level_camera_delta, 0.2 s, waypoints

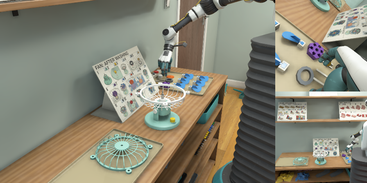R 178 561 1549, 0 100 0, -43 0 -90, 66, tips 15 6 124, 24 87 125, 6 87 125, -10 40 66, -22 39 59. Base. Camera 627, -1 41 91, 100 2 0

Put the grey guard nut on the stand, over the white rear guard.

R505502497500505500500t500500500i500500500m500500500r500500500l500500500 B500500500
